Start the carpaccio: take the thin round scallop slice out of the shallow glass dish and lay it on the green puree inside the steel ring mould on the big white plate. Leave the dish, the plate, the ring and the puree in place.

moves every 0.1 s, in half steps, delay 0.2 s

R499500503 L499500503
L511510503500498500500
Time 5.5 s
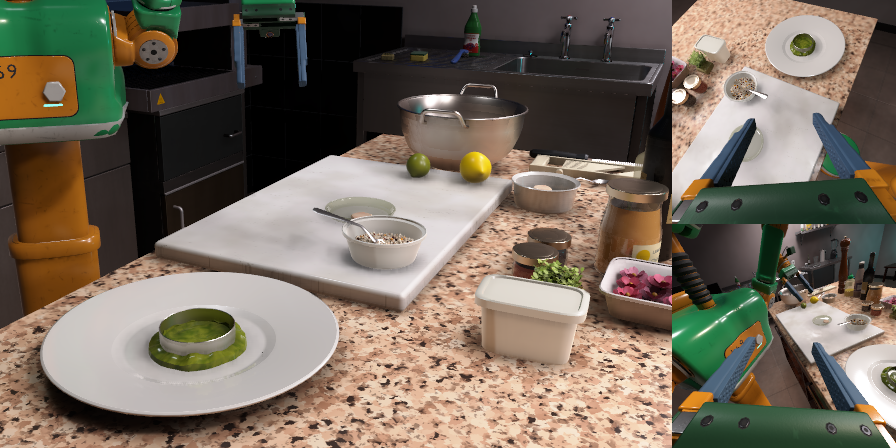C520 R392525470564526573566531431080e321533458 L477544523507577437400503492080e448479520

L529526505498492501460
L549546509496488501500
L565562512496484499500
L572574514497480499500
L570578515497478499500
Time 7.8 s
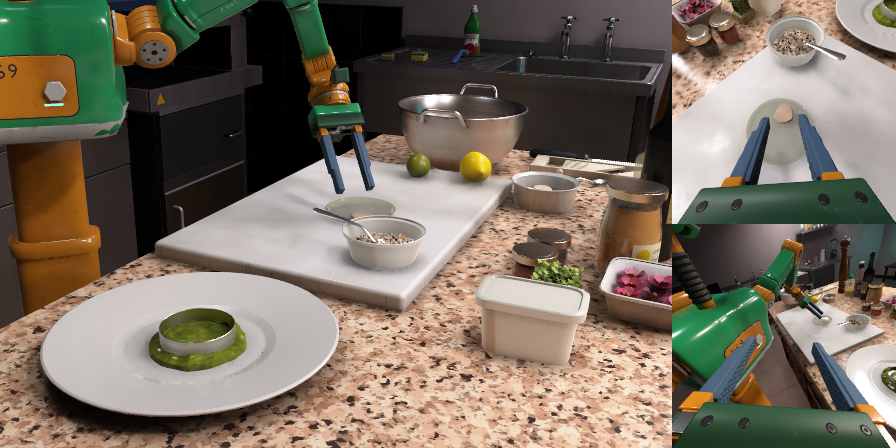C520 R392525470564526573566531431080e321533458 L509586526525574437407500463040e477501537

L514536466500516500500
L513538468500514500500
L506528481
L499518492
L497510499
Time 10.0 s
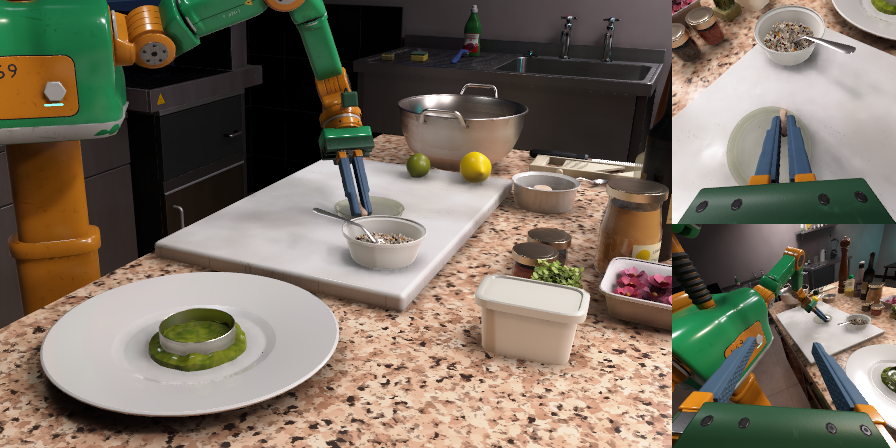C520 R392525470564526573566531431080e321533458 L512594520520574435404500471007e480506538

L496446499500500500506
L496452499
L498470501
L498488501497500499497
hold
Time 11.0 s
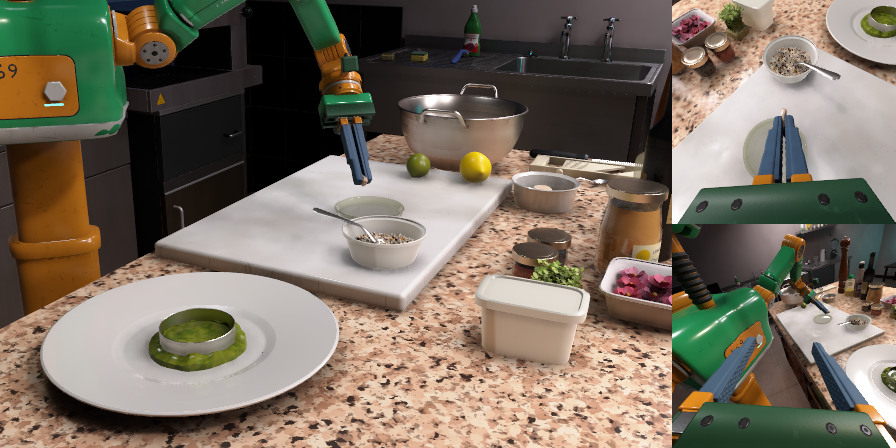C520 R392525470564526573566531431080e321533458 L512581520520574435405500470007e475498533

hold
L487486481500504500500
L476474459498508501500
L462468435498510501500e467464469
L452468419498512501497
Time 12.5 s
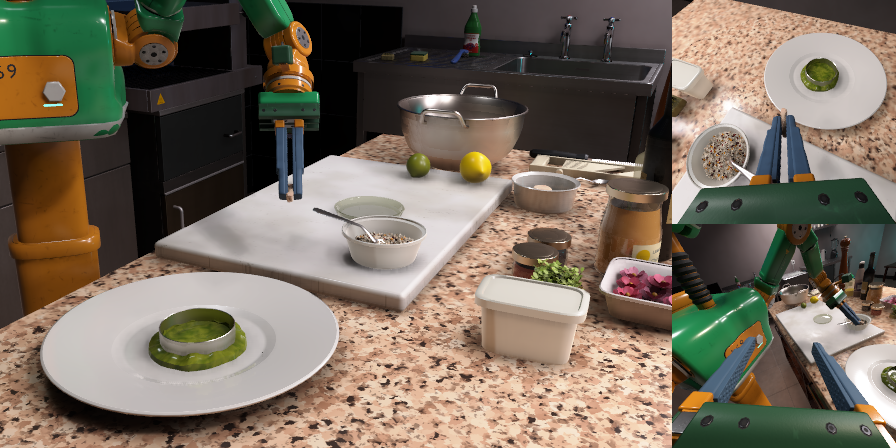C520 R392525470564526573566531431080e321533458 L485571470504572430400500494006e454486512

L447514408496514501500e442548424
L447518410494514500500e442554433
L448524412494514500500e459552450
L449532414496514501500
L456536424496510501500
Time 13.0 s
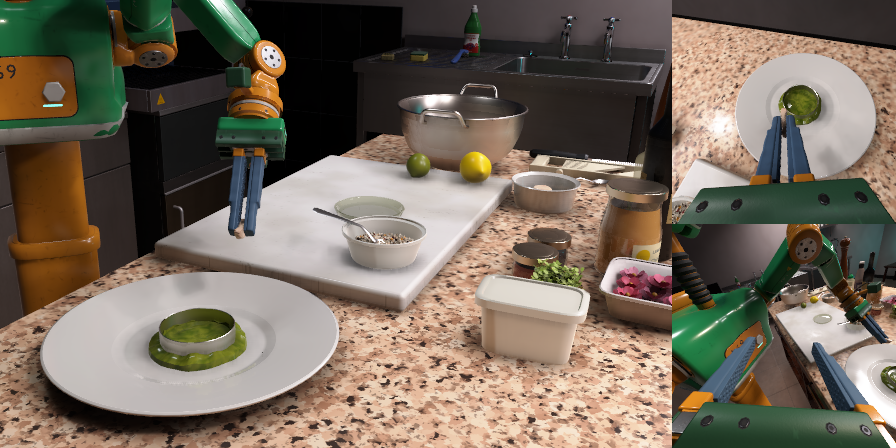C520 R392525470564526573566531431080e321533458 L473575445495570429400500507006e441495495

L462538437496508501500e484550471
L472536454e488546477
L482532472e491536484
L491518486
hold
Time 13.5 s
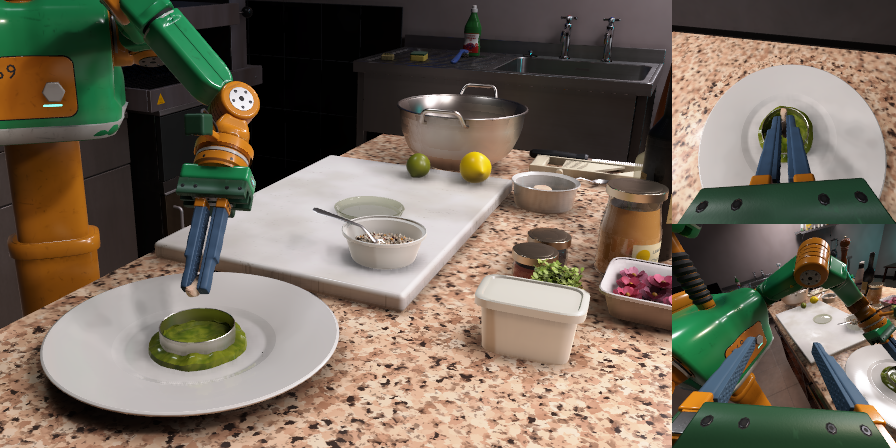C520 R392525470564526573566531431080e321533458 L463585428490569428401500514006e435507487

hold
hold
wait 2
L501500504
hold
L501498504
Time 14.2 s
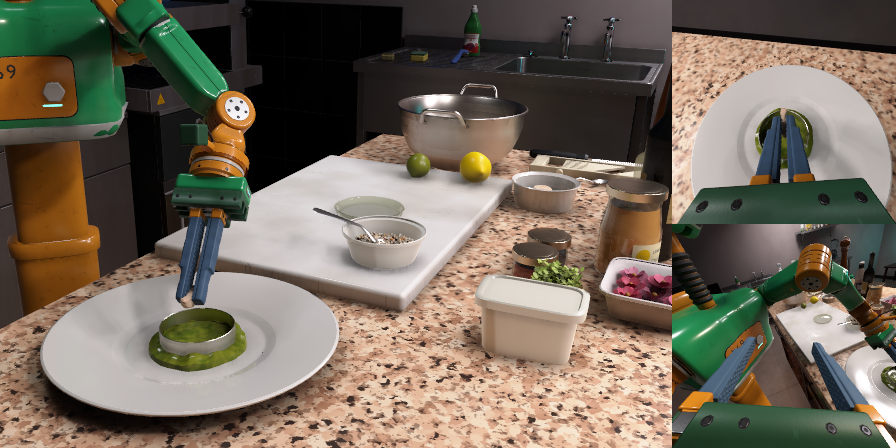C520 R392525470564526573566531431080e321533458 L463586427490569428401500514006e435510486

hold
L501500502
L501500502
L501512502
L503534503
L503544503
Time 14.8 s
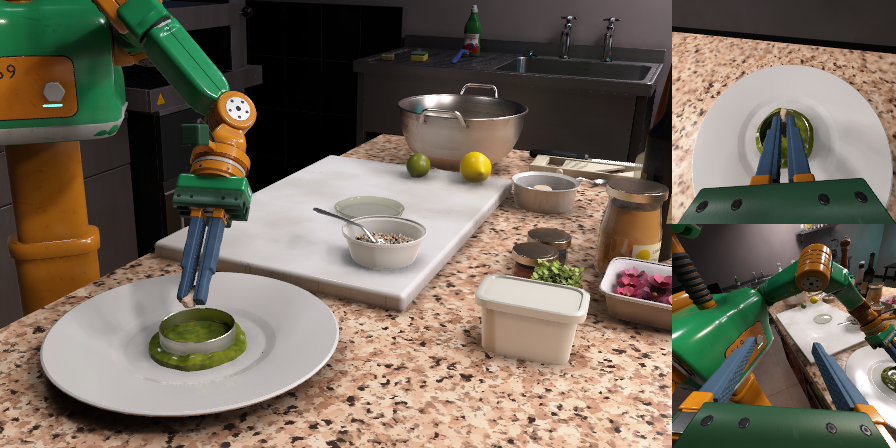C520 R392525470564526573566531431080e321533458 L463586427490569428401500514006e435510486

L501540504
L499528503
L499518503
L499508504
L501504504
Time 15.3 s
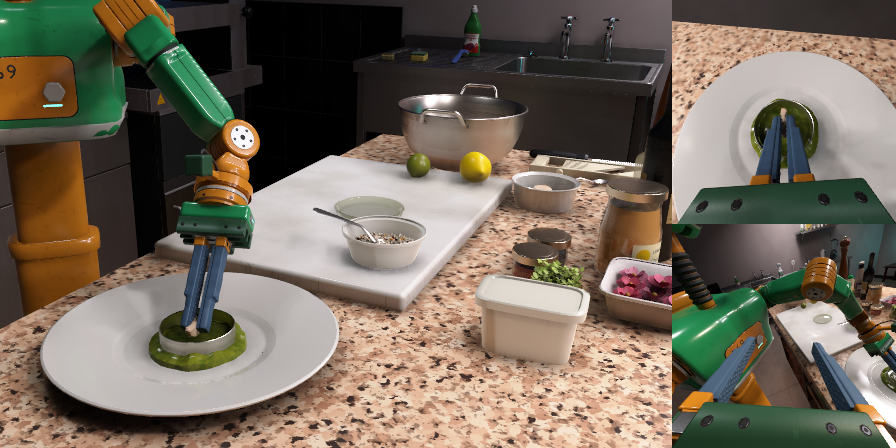C520 R392525470564526573566531431080e321533458 L464595427490569428401500514006e437517484

hold
hold
hold
L499498503500500500529
hold
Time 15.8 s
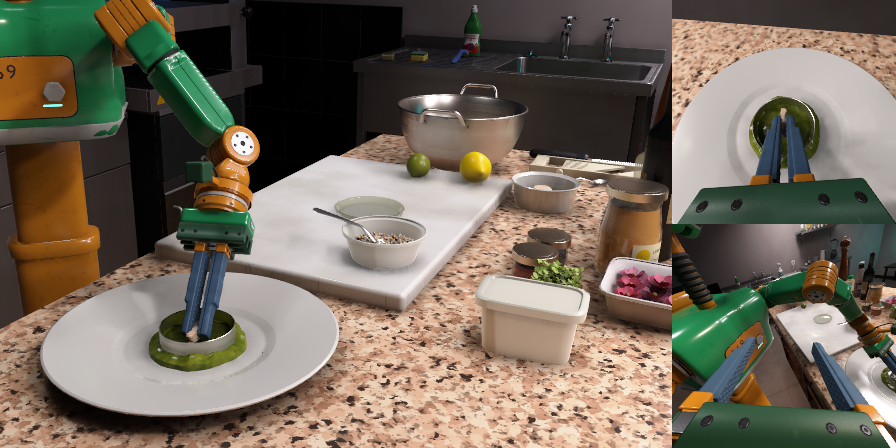C520 R392525470564526573566531431080e321533458 L464597427490569428401500513006e438518484

hold
hold
L501494504e493504498
L501480504e480500498
L499466504
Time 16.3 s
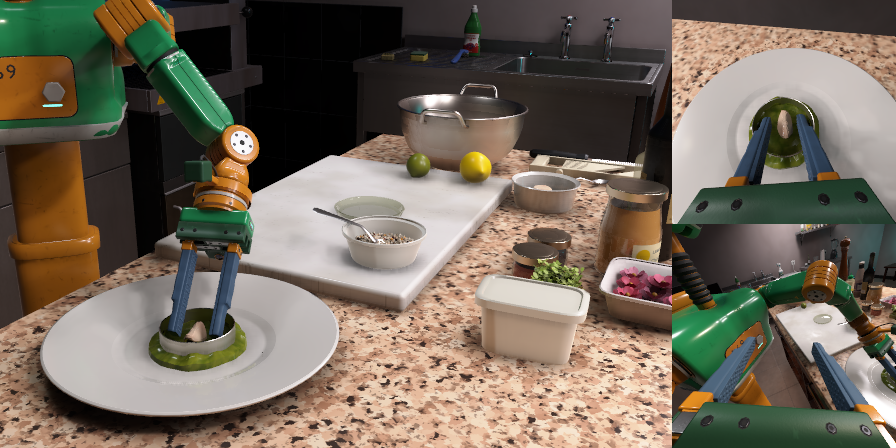C520 R392525470564526573566531431080e321533458 L464597427490569428401500513035e437517484

L498456507
L501446516
L504436526
L505428534500500500525
L505428541
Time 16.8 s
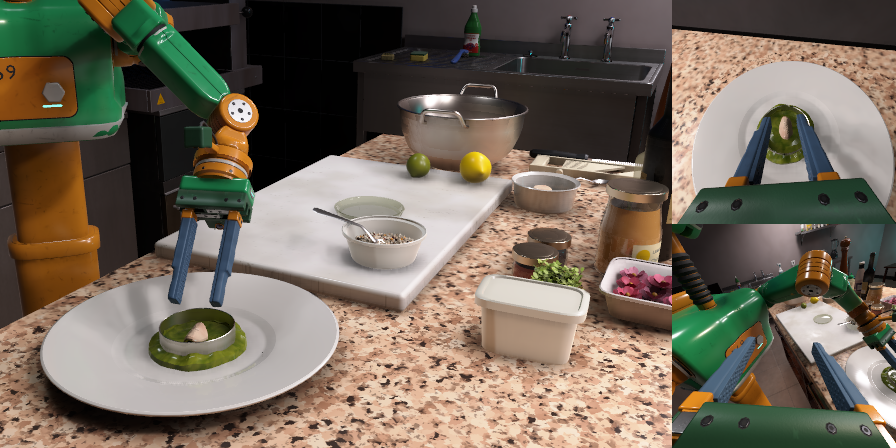C520 R392525470564525573566531432080e321533458 L464586429490569428401500513035e433512485

L505436542
L506446538
L505464528
L502484514
hold
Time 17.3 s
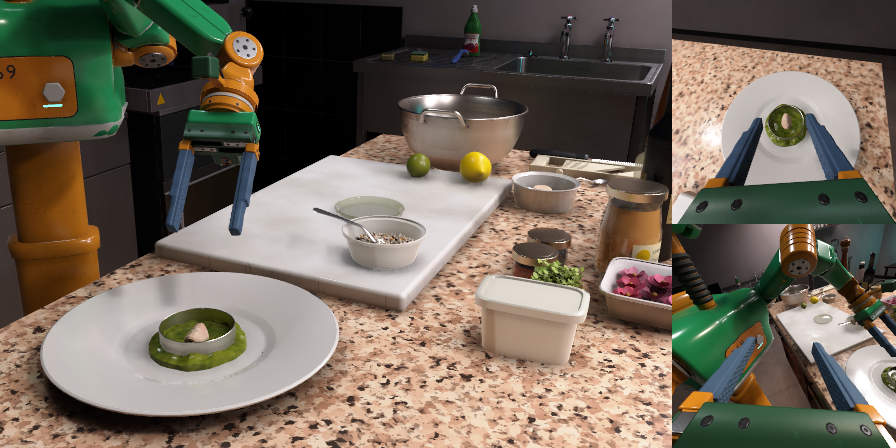C520 R392525470564525573566531432080e321533458 L465570438491569428401500513060e429500490

hold
hold
L495524485498500501460
L492552463498500501460
L490576451500500500460
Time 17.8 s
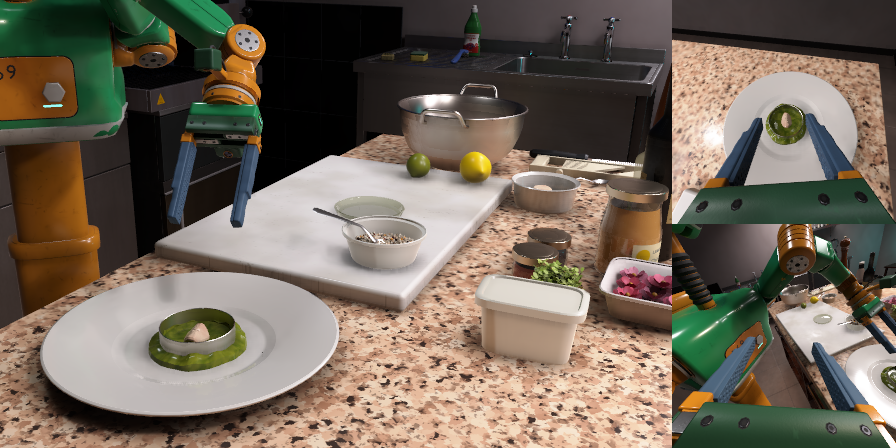C520 R392525470564526573566531431080e321533458 L465568439490569428401500513060e429499491

L488588451500500500474
L490584463
L493570479
L496548493
L498534501
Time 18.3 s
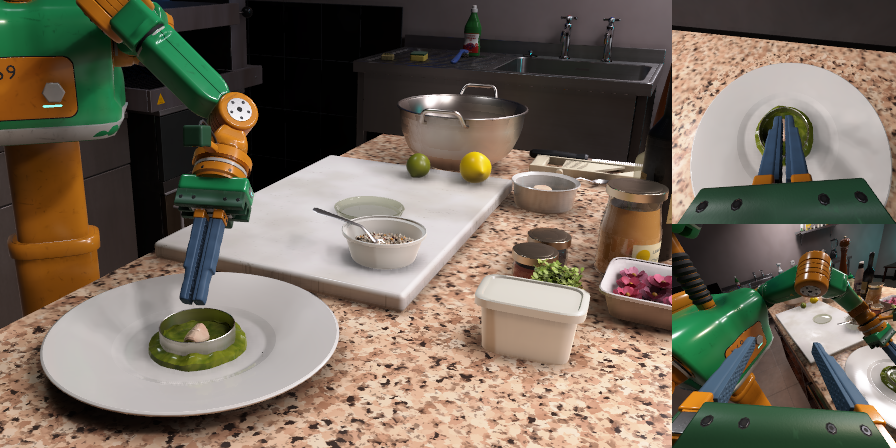C520 R392525470564526573566531431080e321533458 L463587428489569428401499514003e432512485

L499520503
L501514502
L501508502
hold
hold
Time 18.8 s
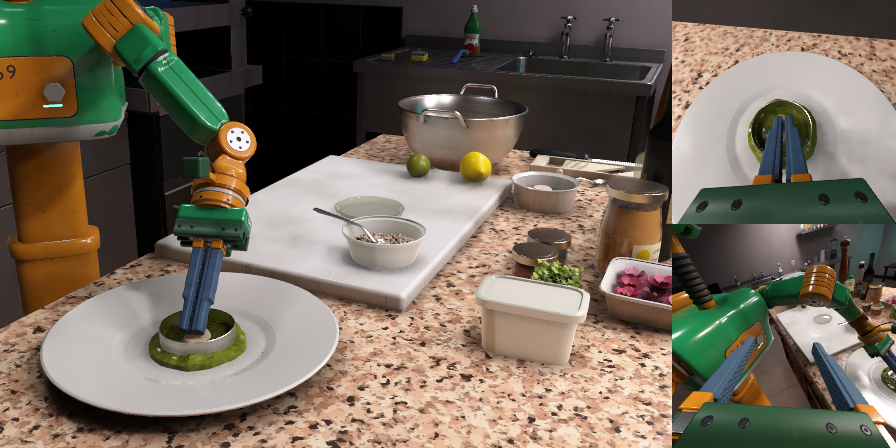C520 R392525470564526573566531431080e321533458 L463596427490568428401500513003e434519483

hold
L501502502
L501504502
hold
L499502503500500500513
hold
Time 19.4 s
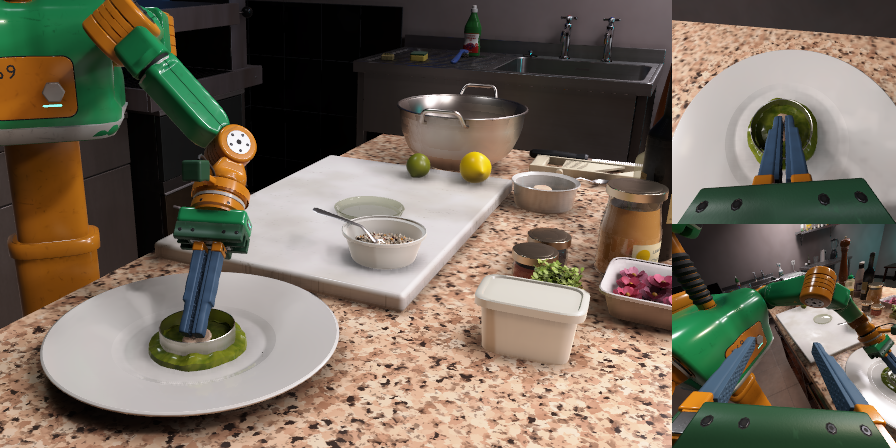C520 R392525470564526573566531431080e321533458 L463596427490568428401500513003e434520483

hold
hold
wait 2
L501500504501500510500
L499498503503500522500
L495498504504500524500
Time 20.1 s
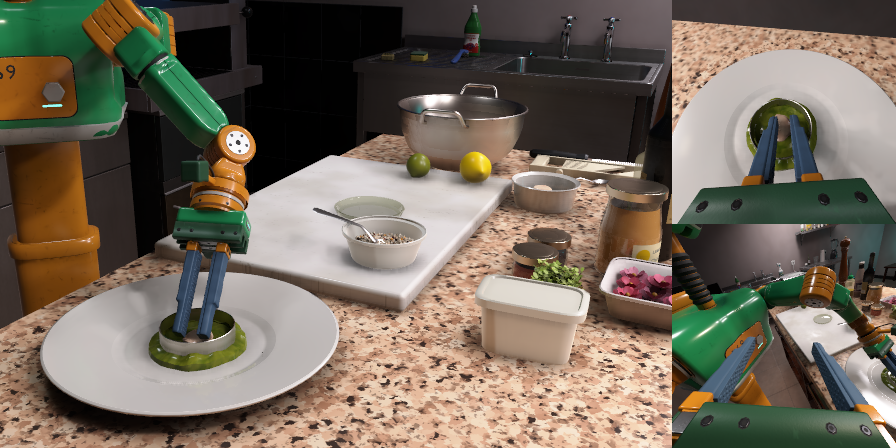C520 R391525470564525573566531431080e321533458 L463597427490568428401500513016e434520483

L493498504502500520494e515510501
L490500503502500512496e501516497
L490500503e492514496
hold
hold
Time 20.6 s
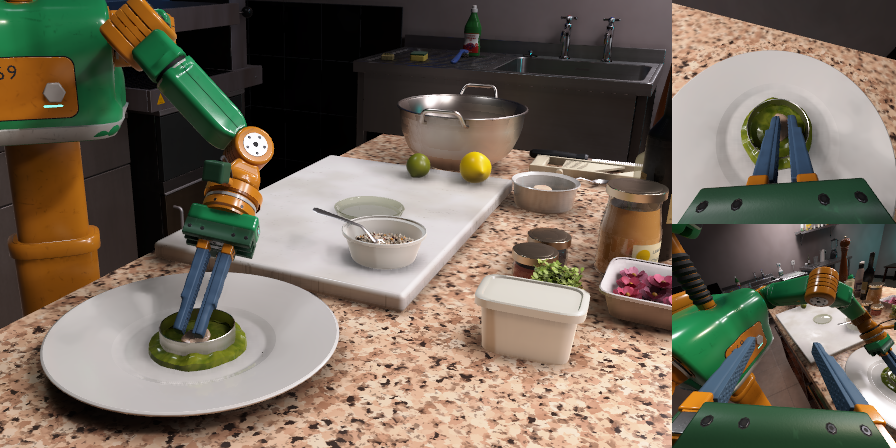C520 R392525470564526573566531431080e321533458 L462596427479567429402483513011e439521484

hold
hold
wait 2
L497488503
L499478503499500498500
L502476508499500490500
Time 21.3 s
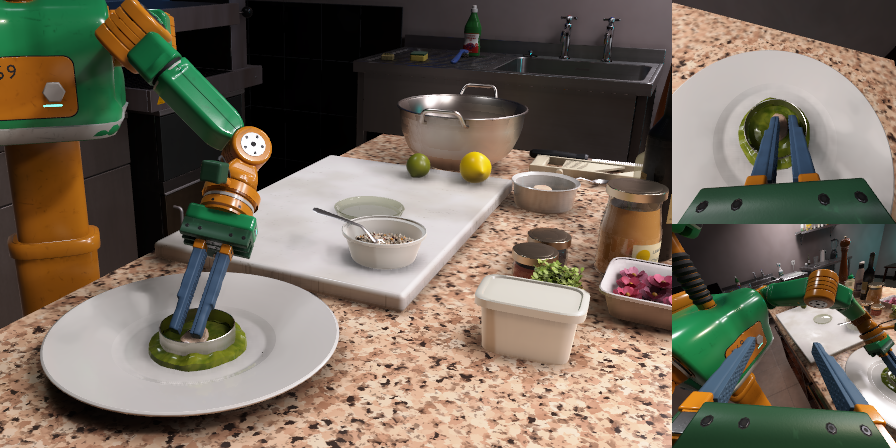C520 R392525470564526573566531431080e321533458 L461596427478567429402483513012e437522483

L507484515498500482495
L509490516496500476500
L509494514495500478500
L505496509
hold
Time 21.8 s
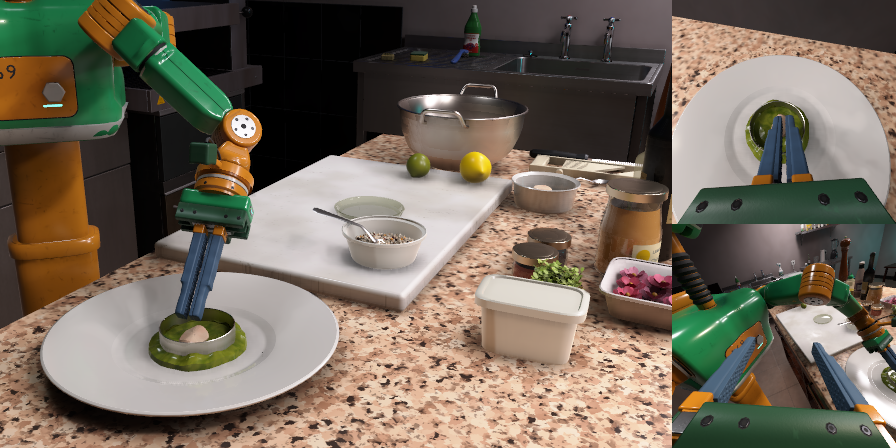C520 R392525470564525573566531432080e321533458 L462592429487569429401494513004e432518483

L501500504500500500500
hold
L499500503
L499502503
L499510503
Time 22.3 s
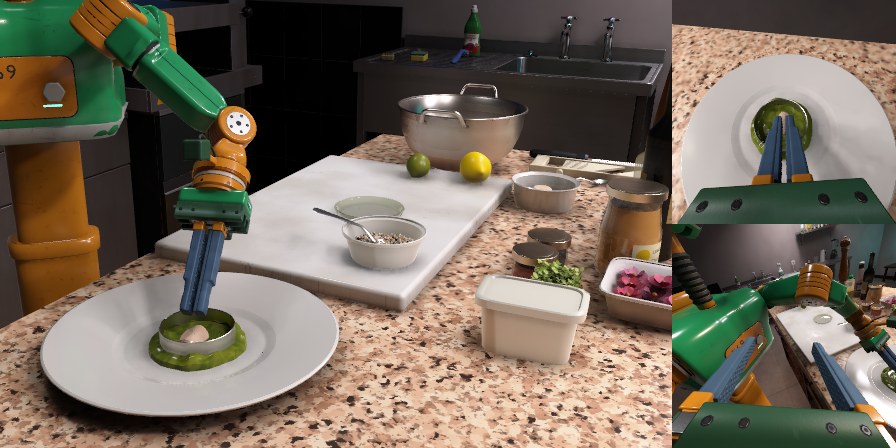C520 R392525470564526573566531432080e321533458 L463591430490568428401500513004e430517483

L501518502
L501520502
L499518503
L499512503
L501510504
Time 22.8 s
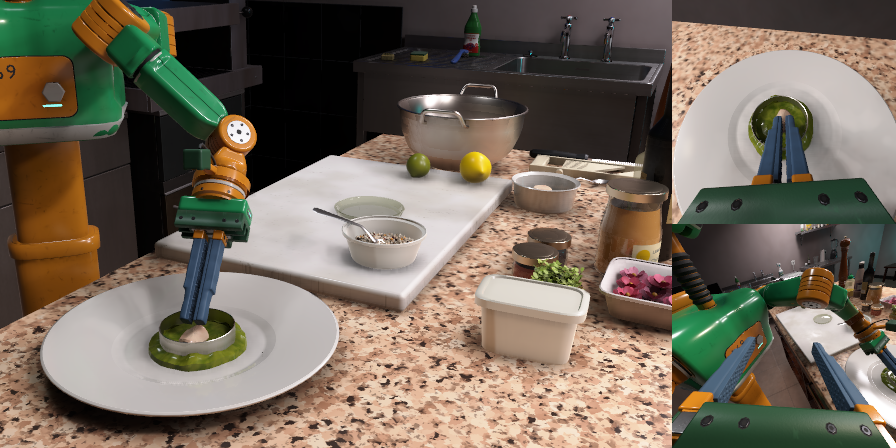C520 R392525470564526573566531431080e321533458 L463595430490568428401500513004e431520483

hold
hold
hold
L501496502
L499486503
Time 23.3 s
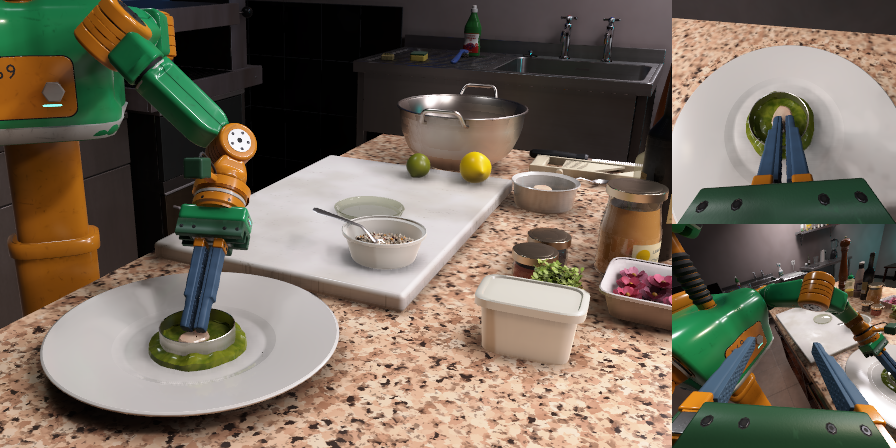C520 R391525470564526573566531431080e321533458 L463597430490568428401500513004e432521483

L499470504
L501454508
L503438516
L505426522500500500540e492446515
L506420530500500500540e499434521
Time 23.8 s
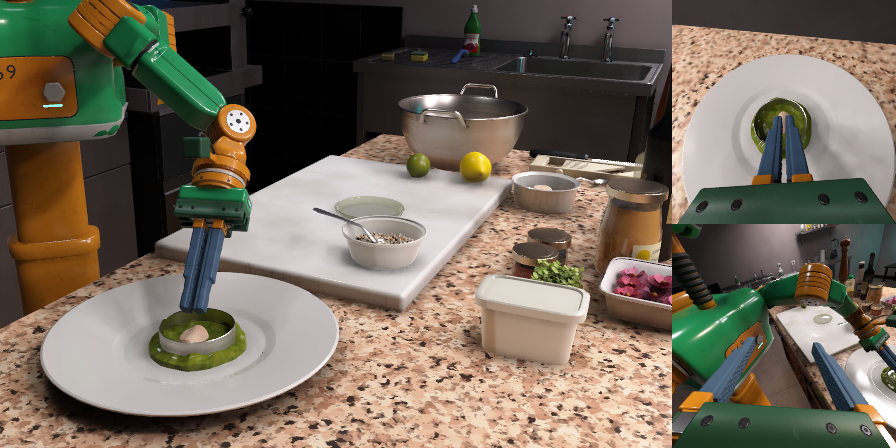C520 R392525470564525573566531432080e321533458 L463589431490568428401500513004e430517484

L507424534500500500540e506428530
L506434536500500500524e509436533
L504448532e505454528
L502470518
hold
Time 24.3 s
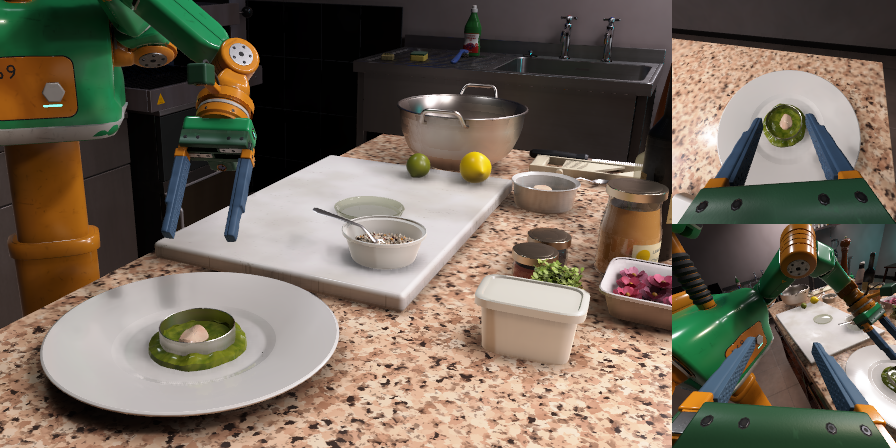C520 R392525470564525573566531432080e321533458 L464570439491568428401500513060e429500490

L501500502
hold
hold
hold
hold
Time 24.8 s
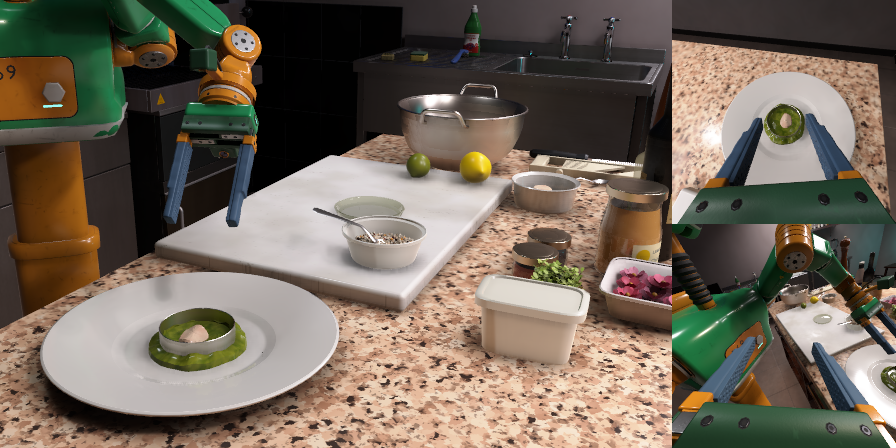C520 R392525470564525573566531432080e321533458 L464568440490568428401500513060e429497492

hold
hold
hold
hold
hold
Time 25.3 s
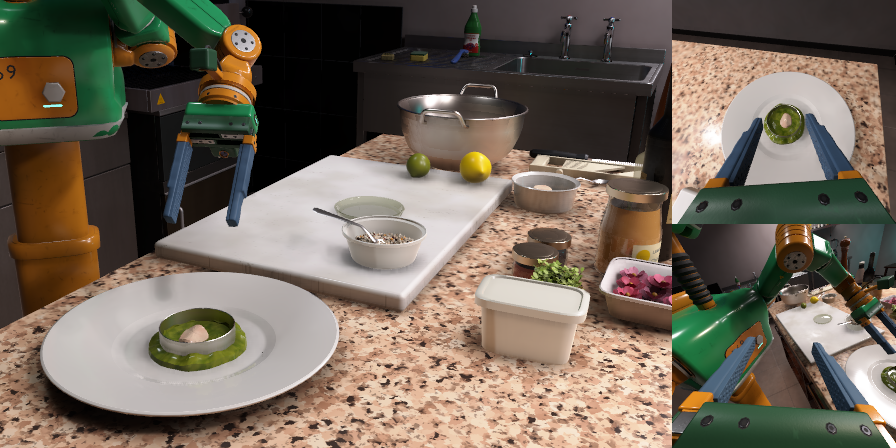C520 R392525470564526573566531431080e321533458 L464568440490568428401500513060e429497492

hold
hold
hold
hold
hold
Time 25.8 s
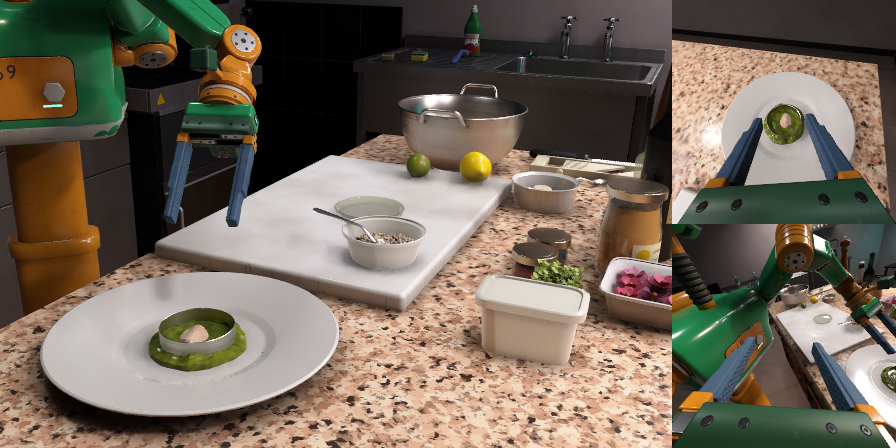C520 R392525470564526573566531431080e321533458 L464568440490568428401500513060e429497492

done
